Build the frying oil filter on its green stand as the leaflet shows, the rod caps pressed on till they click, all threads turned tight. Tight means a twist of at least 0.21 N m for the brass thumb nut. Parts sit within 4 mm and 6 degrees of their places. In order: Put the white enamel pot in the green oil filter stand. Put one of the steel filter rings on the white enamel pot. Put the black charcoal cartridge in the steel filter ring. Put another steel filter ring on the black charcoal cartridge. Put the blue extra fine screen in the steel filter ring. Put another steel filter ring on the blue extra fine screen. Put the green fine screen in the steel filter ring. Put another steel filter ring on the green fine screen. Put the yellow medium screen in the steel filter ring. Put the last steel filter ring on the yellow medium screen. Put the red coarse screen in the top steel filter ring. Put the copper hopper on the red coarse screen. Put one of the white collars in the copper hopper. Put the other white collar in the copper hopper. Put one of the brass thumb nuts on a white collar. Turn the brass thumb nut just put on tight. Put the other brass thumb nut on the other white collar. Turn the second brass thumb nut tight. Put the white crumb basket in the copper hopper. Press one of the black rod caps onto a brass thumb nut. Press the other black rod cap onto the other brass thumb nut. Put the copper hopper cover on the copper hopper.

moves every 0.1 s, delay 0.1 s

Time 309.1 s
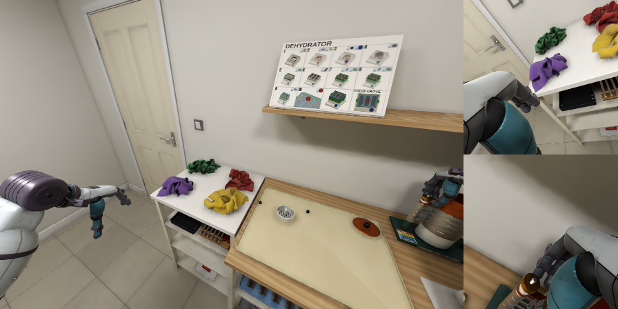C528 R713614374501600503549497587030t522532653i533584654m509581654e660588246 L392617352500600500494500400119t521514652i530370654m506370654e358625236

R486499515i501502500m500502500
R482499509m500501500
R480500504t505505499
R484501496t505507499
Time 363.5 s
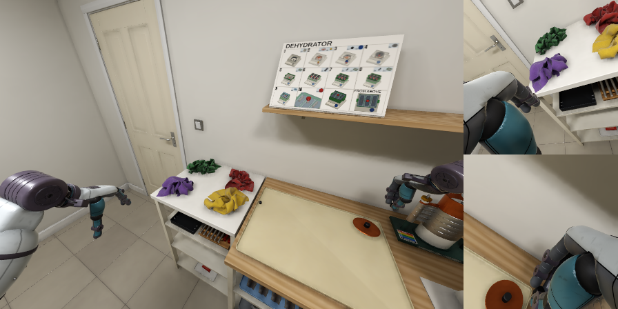C528 R670614367500600502543498590006t522543653i533569655m509570654e665586231 L392617352500600501494501400119t521514652i530370654m506370654e358625235

R548475476501504500500
R549476476501505500500e508478478
R550478476500504499500
R551479477500504499500
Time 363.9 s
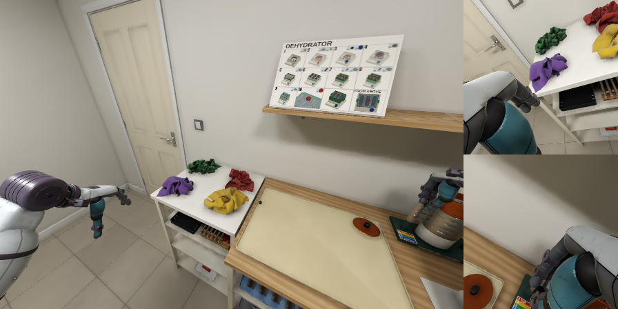C528 R692603357501600504549497587006t522543653i533569655m509570654e670576220 L392617352500600501494501400119t521514652i530370654m506370654e359625236

R552483479501503500500
R554486481501503500500
R556491483501503499500
R557497485501503499500
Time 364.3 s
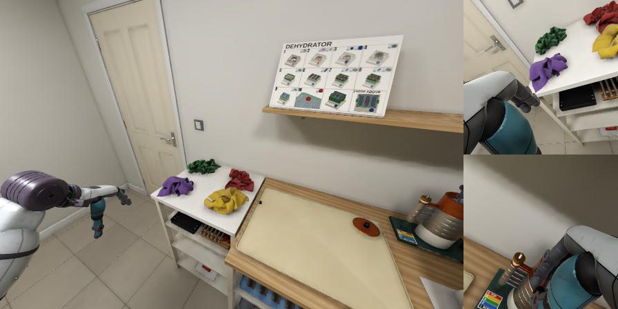C528 R714597349501600505553496585006t522543653i533569655m509570654e671572217 L392617352500600501494501400119t521514652i530370654m506370654e359625236

R558504488501503499500
R557507491501503499500
R552508494501503499500
R546508498501503499500
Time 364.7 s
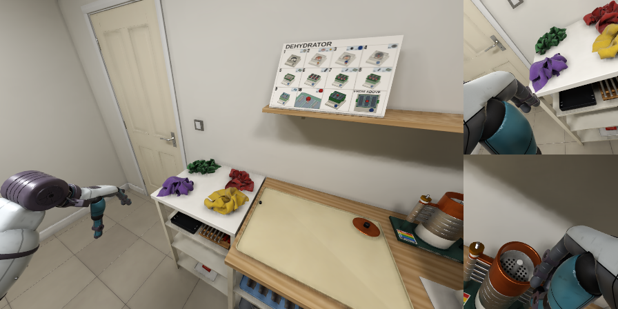C528 R734598345501600506555495583006t522543653i533569655m509570654e671572220 L392617352500600501494501400119t521514652i530370654m506370654e358625236

R536509506
R527511514500501498500
R518512519
R512511520
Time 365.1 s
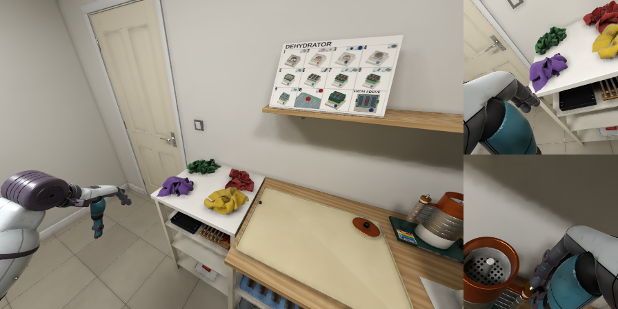C528 R748602348501600506557494582006t522543653i533569655m509570654e669574231 L392617352500600500494500400119t521514652i530370654m506370654e358625236

R506507514
Rt499505499i500497499
hold
hold
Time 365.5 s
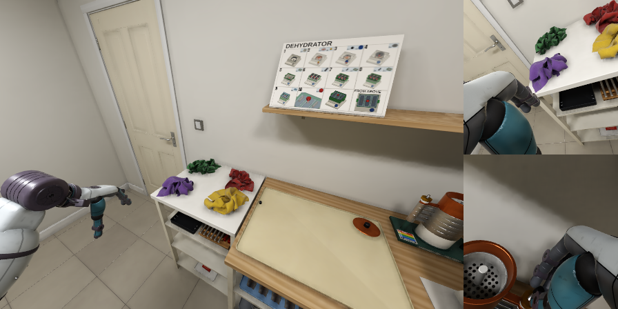C528 R750604352502600506557494582006t521543653i534569655m509570654e667574239 L392617352500600500494500400119t521514652i530370654m506370654e358625235

hold
Rt499504499i500499500
hold
Rt500504499m500498499
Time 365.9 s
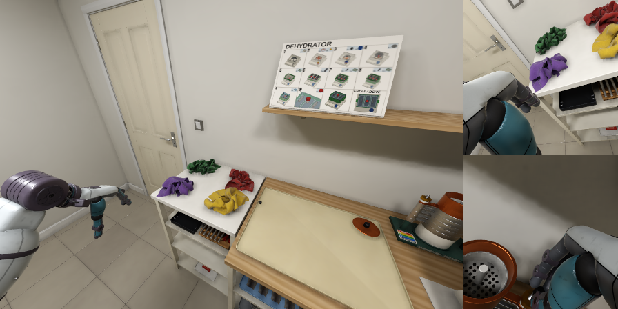C528 R750605352502600506557493582006t521543653i534569655m509570654e667574239 L392618352500600500494500400119t521514652i530370654m506370654e359625236

Rt500503499
R500499500
hold
hold
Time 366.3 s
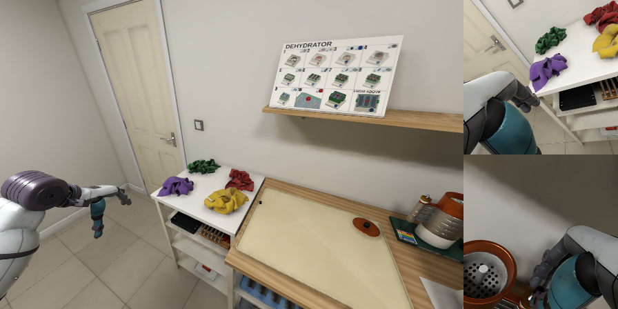C528 R750604352502600506557493582007t521542653i534569655m509570654e667574239 L392617352500600500494500400119t521514652i530370654m506370654e359625236

R499500500t500504499m500497499
hold
hold
R500504500499500501500
R501508501498500502500
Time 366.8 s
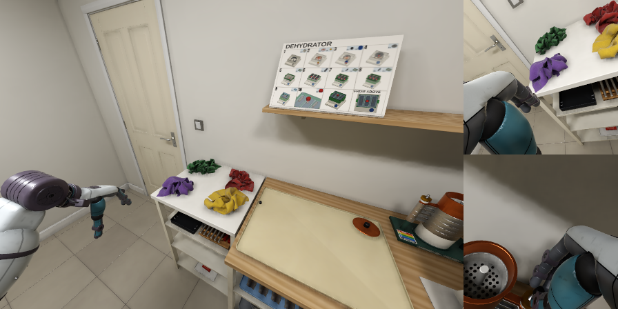C528 R750604352502600506557493582007t521542653i534569655m509570655e667574239 L392617352500600500494500400119t521514652i530370654m506370654e359625236

R501509502496500502500
R501507502496500502500
R500503501497500501500
hold
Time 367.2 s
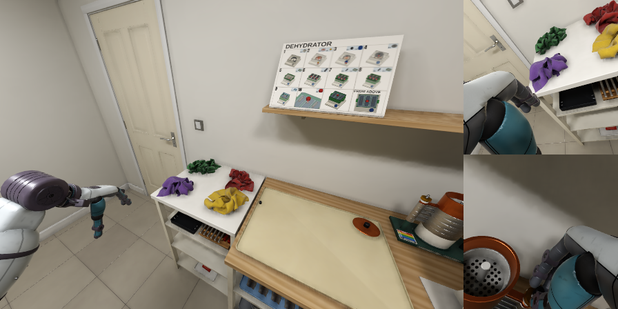C528 R750607352499600502557499582007t521542653i534569655m509570655e665573244 L392617352500600500494500400119t521514652i530370654m506370654e358625235

hold
hold
hold
hold
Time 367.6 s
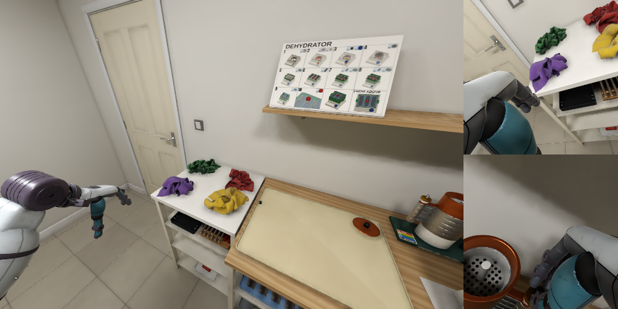C528 R750607352499600501557499582007t521543653i534569655m509570655e665573244 L392617352500600500494500400119t521514652i530370654m506370654e358625236

R500503500t501507498i499497498m500496498
R500506500t502510497i499495498m500495498
R500508500
R500508500m499494498
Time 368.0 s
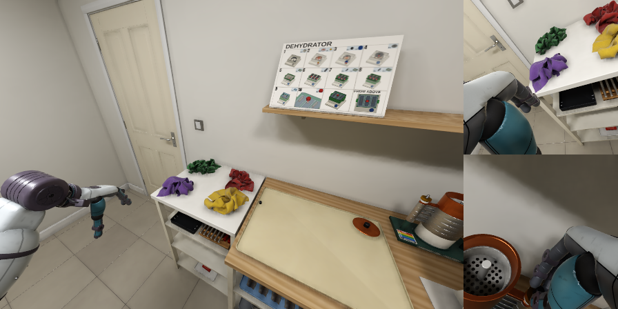C528 R750608352499600501557499582005t521543653i534568654m509570654e665574244 L392617352500600500494500400119t521514652i530370654m506370654e359625236

R500508500t501510497
Rt501511497i498495498m499493497
Rt501512497i498494498m500492497
hold
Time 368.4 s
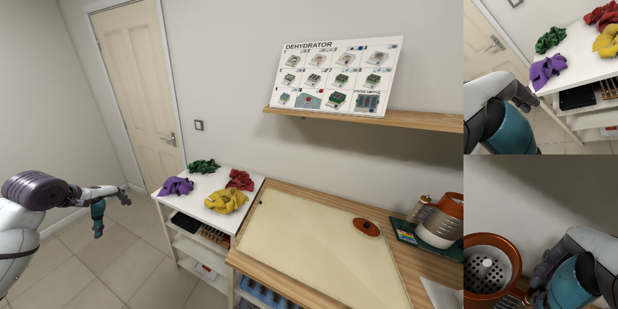C528 R750609353500600501557499582004t521544653i534568654m508570654e666574244 L392618352500600500494500400119t521514652i530370654m506370654e359625236

Rm500493497
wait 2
R500503500
R500501500
R500498500e502496499
R500496500e502495499
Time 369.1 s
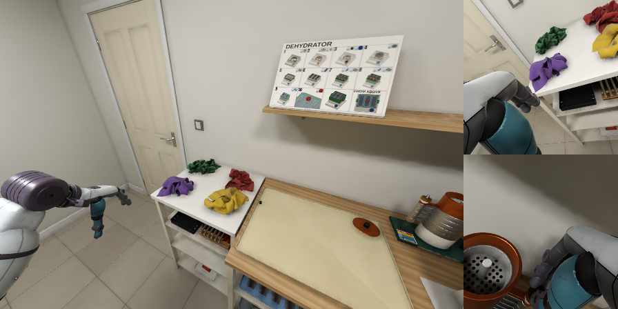C528 R750609352500600501557499582004t521544653i534568654m509570654e665574244 L392618352500600500494500400119t521514652i530370654m506370654e359625236

hold
R500497500
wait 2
Rt501509497i499495498m499494497
Rt500503499i500498499m500498499
Rt500499500i500501500m500501500
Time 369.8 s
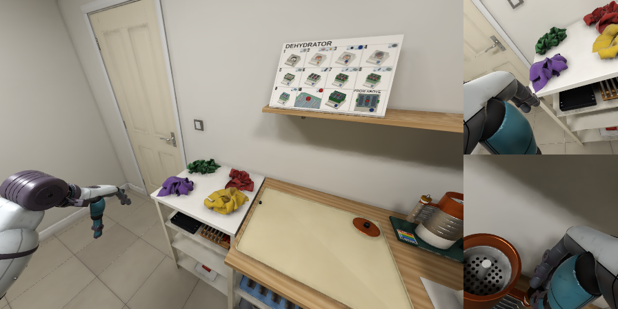C528 R750608352499600501557500582005t522544653i534568654m509570655e666573243 L392617352500600501494501400119t521514652i530370654m506370654e358625235

hold
Ri500501500m500501500
Rt500499500i500501500m500501500
Rt500497500i500503500m500503500
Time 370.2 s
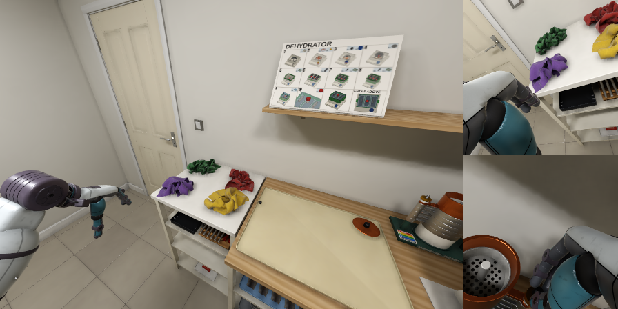C528 R750608352499600501557499582008t522542653i534570655m509572655e666573244 L392617352500600501494501400119t521514652i530370654m506370654e359625236

Rt500494500i500510500m500508499
Rm500508499
Ri500506500m500505500
Rm500501500
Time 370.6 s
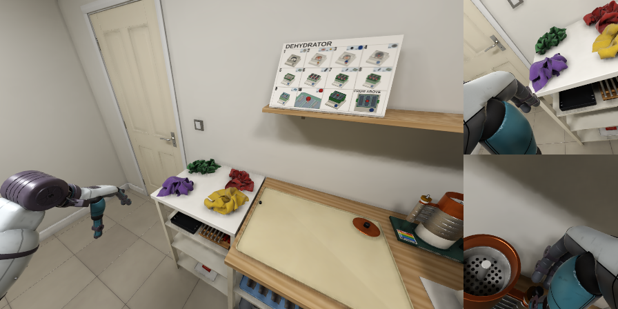C528 R750608352499600501557499582023t521537653i534579655m509580654e666573244 L392617352500600500494500400119t521514652i530370654m506370654e358625236

hold
Rm500499500
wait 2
R498491496503500499500
R495481490505500498500
R489476474
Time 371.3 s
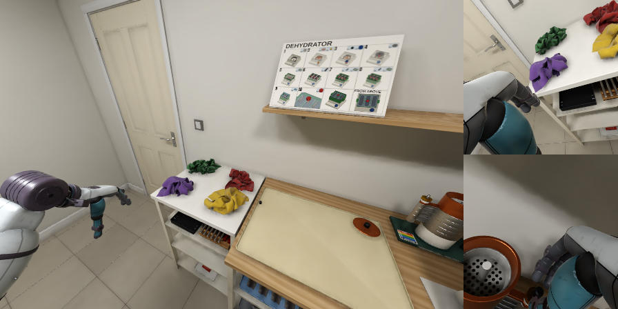C528 R749604351501600504557496582022t522537653i534579655m509579654e667573238 L392617352500600500494500400119t521514652i530370654m506370654e358625235

R480479465
R472479474t500501500i500499500
R464479494
R455489512500500501500
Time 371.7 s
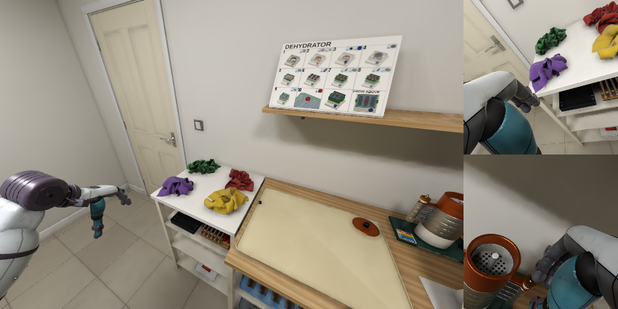C528 R741597342502600506557494582022t522537653i534579655m509579654e670572224 L392617352500600501494501400119t521514652i530370654m506370654e358625236

R449502521e501501492
R445511523499501501500
R446511521499502502500
R446511521499502502500
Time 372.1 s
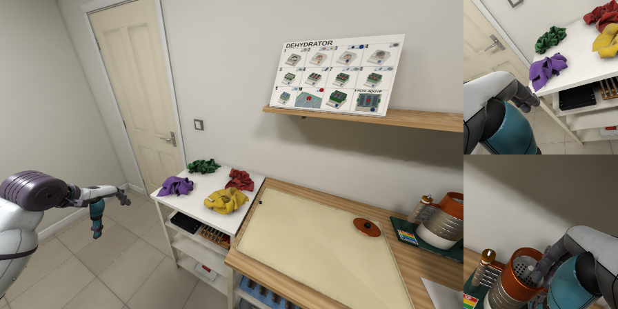C528 R721597348502600505558494581021t522538653i534579655m509579654e671572218 L392617351500600500494500400119t521514652i530370654m506370654e358625235

R446513521499502501500
R445514523499502501500
R446514522499502501500
R446514522e494513519
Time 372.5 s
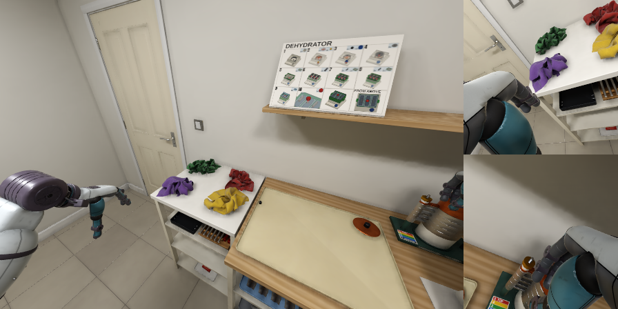C528 R699602357501600504561496579021t522538653i534579655m509579654e669576222 L392617352500600500494500400119t521514652i530370654m506370654e358625235

R447514521499501501500e493513520
R446513522499501501500e492514523
R446515522499502501500
R446515522
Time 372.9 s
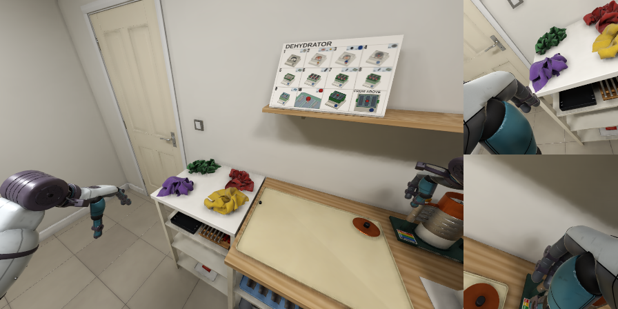C528 R674609367500600503563498578021t522538653i534579655m509579654e666584233 L392617352500600500494500400119t521514652i530370654m506370654e358625236

R446514522499501501500
R446514521499501500500
R446515521499502500500
R446514522e483515532
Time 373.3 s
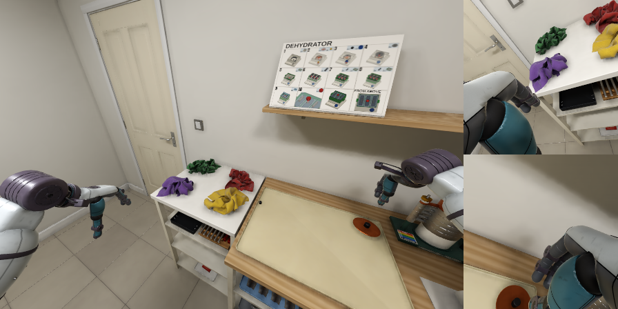C528 R655614374500600502564498577021t522538653i534579655m509579654e661590241 L392617352500600500494500400119t521514652i530370654m506370654e358625235

R447514522499501501500
R447514522499501501500
R446516521
R446515521499501500500
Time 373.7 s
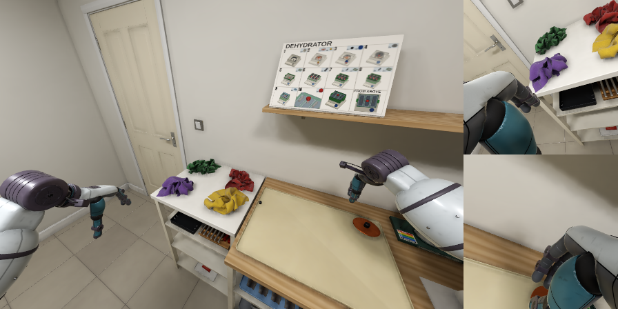C528 R631620383499600501566500575021t522538653i534579655m509579654e651598258 L392617352500600500494500400119t521514652i530370654m506370654e358625235

R446514521499502500500e474513534
R446514522e472511535
R446515522499502500500e471511534
R446515521e468512533
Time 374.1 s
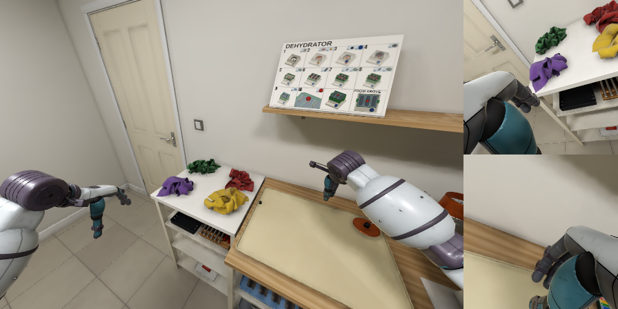C528 R612625391499600500567501574021t522538653i534579655m509579654e643602268 L392617352500600500494500400119t521514652i530370654m506370654e358625236

R446514521499502500500e467511532
R446514521500502501500e465509532
R446516521499502501500
R447515522499502501500
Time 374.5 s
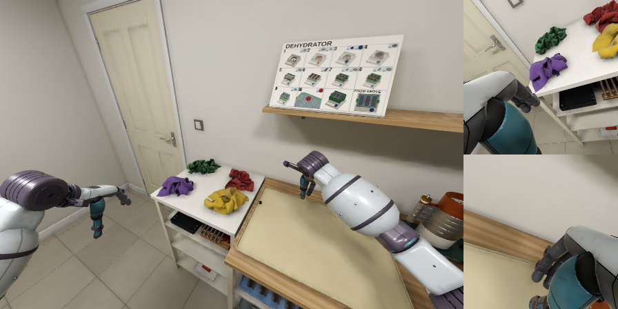C528 R588632400498600499570503571021t522538653i534579655m509579654e626607284 L392617352500600500494500400119t521514652i530370654m506370654e358625236

R447514522499503500500
R447516521e459504528
R446517520500501500500e460503526
R448517520e460503523
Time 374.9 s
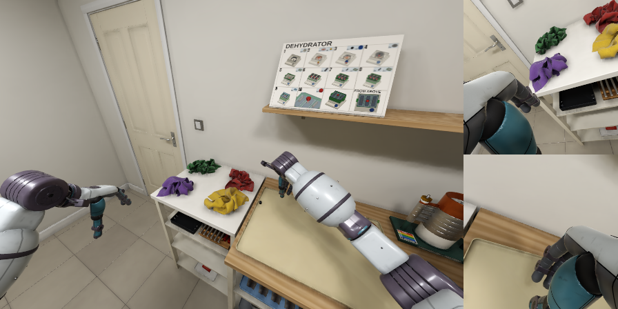C528 R567638409497600497572504569021t522538653i534579655m509579654e609609296 L392617352500600500494500400119t521514652i530370654m506370654e358625236

R451518519e461504521
R461516516e468503515
R473514511e477502509
R487509505
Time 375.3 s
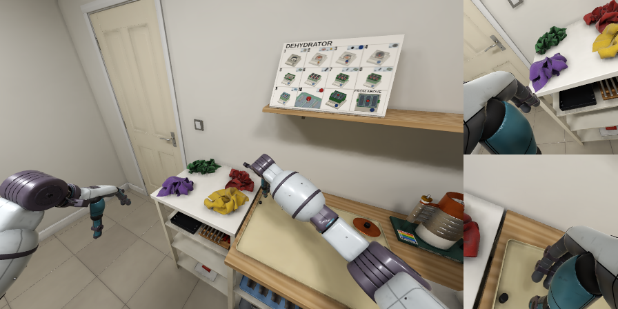C528 R550645415497600497572504569021t522538653i534579655m509579654e595610302 L392617352500600500494500400119t521514652i530370654m506370654e359625235

R496503501
hold
hold
R500500500
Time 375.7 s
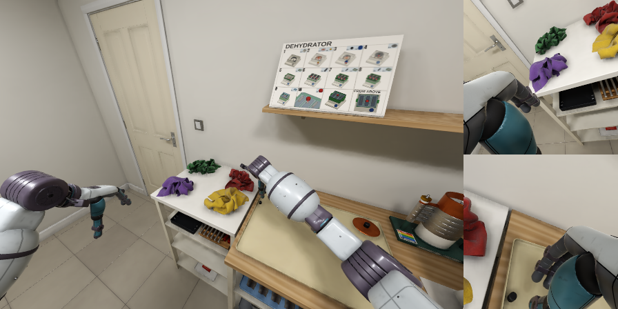C528 R549646416497600498572504569021t522538653i534579655m509579654e594611303 L392617352500600500494500400119t521514652i530370654m506370654e358625236

R498505502
R496513505
R494522508
R492529509
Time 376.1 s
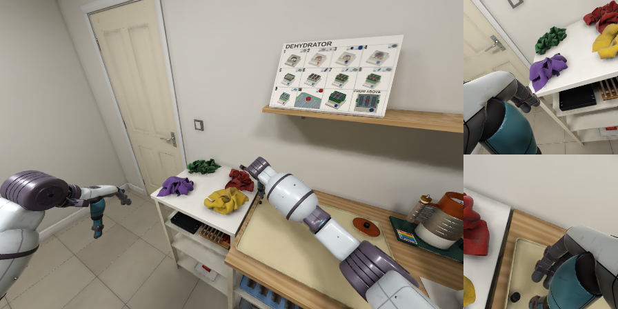C528 R548649417497600498572504569021t522538653i534579655m509579654e593611303 L392617352500600500494500400119t521514652i530370654m506370654e358625236

R492530508
R495526504
R499519502
R500515500e500503498
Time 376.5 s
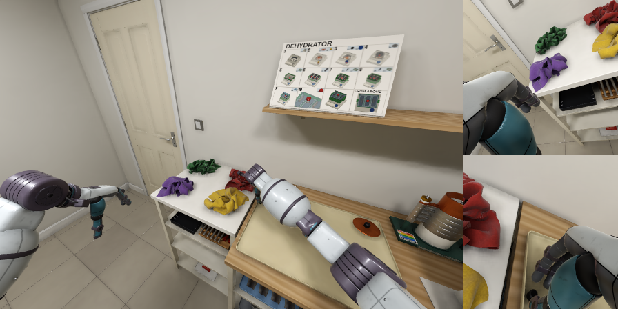C528 R546660419497600497572504569021t522538653i534579655m509579654e588614303 L392617352500600500494500400119t521514652i530370654m506370654e359625235

R500510500
hold
hold
R500500500
hold
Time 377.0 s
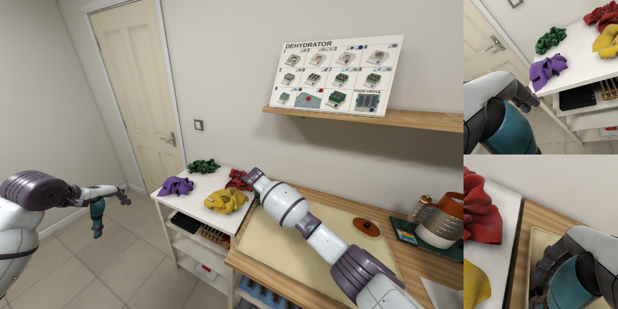C528 R546664419497600498572504569021t522538653i534579655m509579654e588615303 L392617352500600500494500400119t521514652i530370654m506370654e358625236

Rt500501500i500499500m500499500
Rt500504500i500495500m500495500
Rt500504500
R500500500500501500500t500504500i500495500m500495500
R500500500500502500500t500504500i500495500m500495500
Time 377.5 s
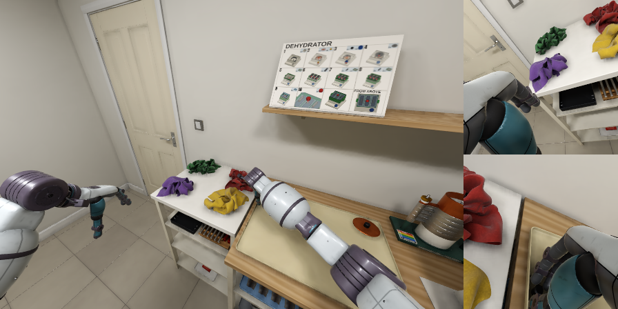C528 R546664419497600498572504569013t522541653i534574655m509575654e588615302 L392617352500600500494500400119t521514652i530370654m506370654e358625235

R499500500500503500500t500504500i500495500m500495500
R500500500500504500500t500499500i499500500m500495500
R500500500500505500500m500495500
R501501500500505500500m500495500
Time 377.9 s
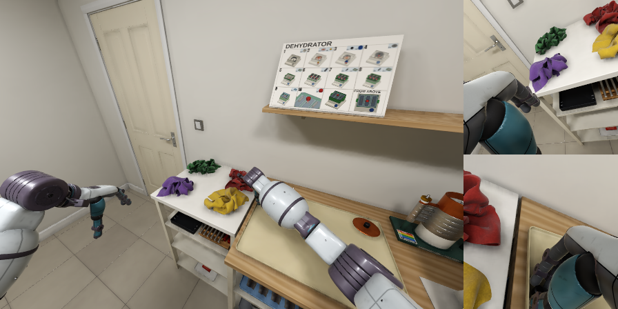C528 R546664419497600498575504566008t521542654i534572655m509569655e586615303 L392617352500600500494500400119t521514652i530370654m506370654e358625236

R500500500t500505499i500496499m500500499
Rt500507499
hold
Rt501505499
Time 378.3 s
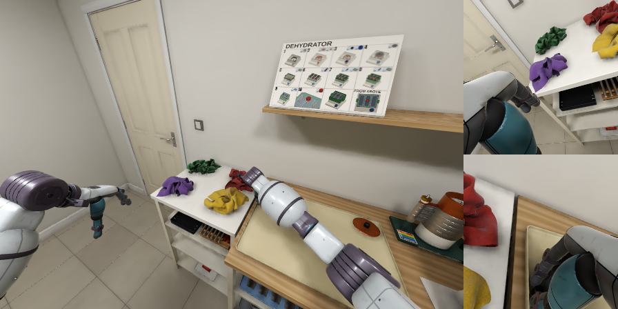C528 R546664419497600498577504563007t521543653i534571655m509568654e585615303 L392617352500600500494500400119t521514652i530370654m506370654e358625236

Rm500499500
hold
Ri499496499m500498499
R502495499
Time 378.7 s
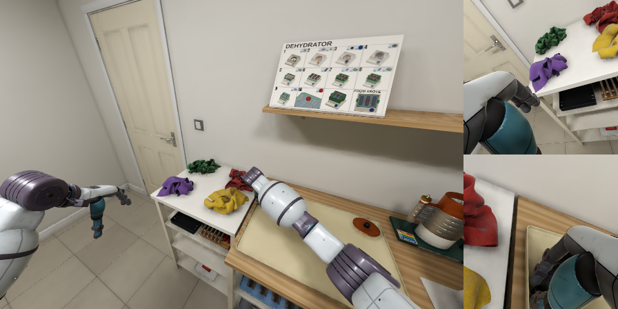C528 R546664419497600498577504563006t521544653i534572655m509569654e585615303 L392617352500600500494500400119t521514652i530370654m506370654e358625236

R505485498
R517476495
R532473490
R545476484t502505499e540495487
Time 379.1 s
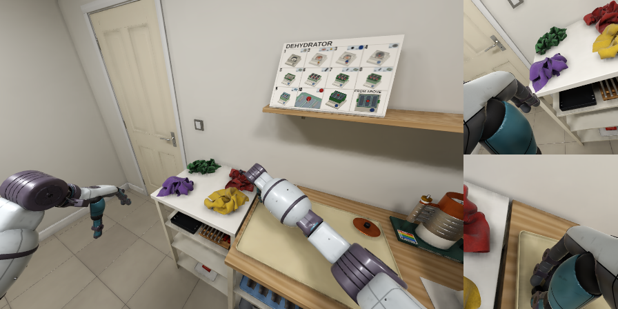C528 R552656417497600498577503563006t521543653i534571655m509568654e592614302 L392617352500600501494501400119t521514652i530370654m506370654e359625235

R551477483t502506499e543494484
R553478482500499500500t502506498i499495498e544494481
R552479482500495499500e545494476
R552481482501493499500e546494473
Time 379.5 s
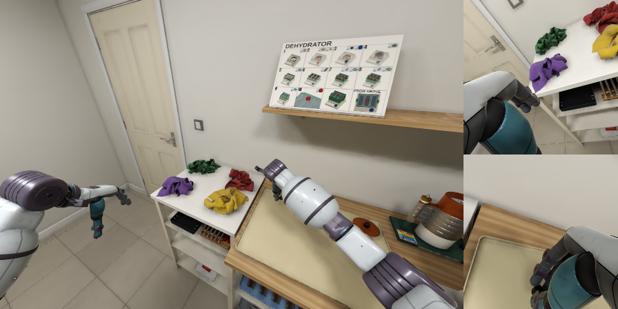C528 R570648411497600499577503564006t521544653i534571655m509568654e605612296 L392617352500600501494501400119t521514652i530370654m506370654e358625235

R552480482501493499500e545492472
R552481482501494499500e542491471
R553481482500494499500e540490471
R553480482500495500500e538488470
